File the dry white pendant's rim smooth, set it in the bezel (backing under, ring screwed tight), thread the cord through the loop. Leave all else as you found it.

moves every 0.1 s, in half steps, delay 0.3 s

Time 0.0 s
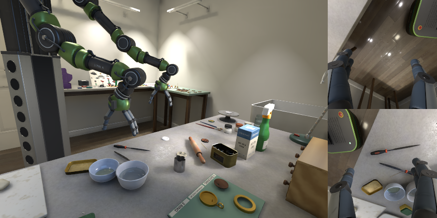C514 R457567402500600500597500475126t500425646i512574647m488574647e395479411 L499558504500600500403500525126t500575645i512426647m488426647e438465515

R497498499 L496496501
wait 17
R497498499499500498500t500501500i500499500m500499500 L496498501501500497500t500499500i500501500m500501500
R493492497498496489500t500509500i500491500m500491500 L496498501497502488500t500491500i500509500m500509500
R488486493496492479500t500512500i500488500m500488500 L493498500495502474500t500488500i500512500m500512500
R483480489495488470500t500511500i500489500m500489500 L488496500492504467500t500489500i500511500m500511500
R481476486492484467500t500510499i500490499m500490499 L487492502492504462500t500489500i500511500m500511500
R475460476489474462500t500511500i500489500m500489500 L478484500489516454500t500489500i500511500m500511500
R466444463481462457500t500511500i500489500m500489500 L470474498488530448500t500489500i500511500m500511500
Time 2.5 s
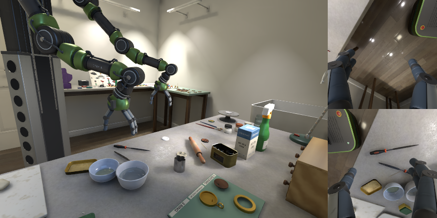C514 R457566401504600499597496477116t500433646i512565647m488565647e391482412 L499558504505600499403505525116t500567646i512434647m488434647e433470516

R457424449475452459500t500512500i500488500m500488500 L459460496489548447500t500489500i500511500m500511500
R452412441470444465500t500511497i500489496m500489496 L453448495494560451500t500489497i500511496m500511496
R448404436465440473500t500511492i500489491m500489491 L451440494500568457500t500489493i500511492m500511492
R449402433462438482500t500513486i500487485m500487485 L451440494507570460500t500488487i500513486m500513486
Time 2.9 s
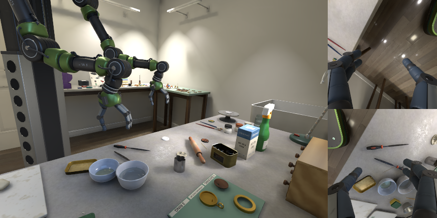C514 R454561398524597496596475490090t500446646i512553647m488553647e373489415 L497556504528596492409529531090t500554646i512447647m488447647e413484519

R449402433457438493500t500507495i500498500m500498500 L451440494513572465500t500492494i500503499m500503499
R451400432453438502500t500510497i500494499m500494499 L451440494517572467500t500490497i500506499m500506499
R451400432452440510500t500503494i500497494m500497494 L452440493520574472500t500497494i500503494m500503494
R451400432451444516500t500506497i500493496m500493496 L452440493524574475500t500495498i500506497m500506497
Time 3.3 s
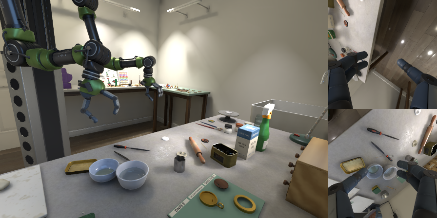C514 R447546388543590491588460526059t500461638i512537638m488537638e354494418 L490547503546586477435550558060t500540639i512463639m488463639e391492523

R449400433449448524500t500512495i500491496m500491496 L452440493530572476500t500489496i500509497m500509497
R451404436449454529500t500498500i500502500m500502500 L451442491533572478500t500501499i500498500m500498500
R463428455463466524500t500504495i500496495m500496495 L453442490536570479500t500497497i500503498m500503498
R478458474478482514500t500492498i500505497m500505497 L456444491537570480500t500507497i500496496m500496496
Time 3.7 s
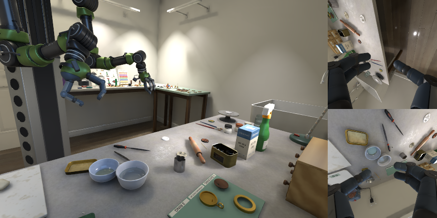C514 R439530377545588484574474562045t500469632i512531634m488531634e346494420 L483538501548581466473550582047t500532633i512468634m488468634e377494526

Ri500503498m500503498 L456444491540568481500
L457444493541566483500
L456444491545566485500
L458446491545562485500
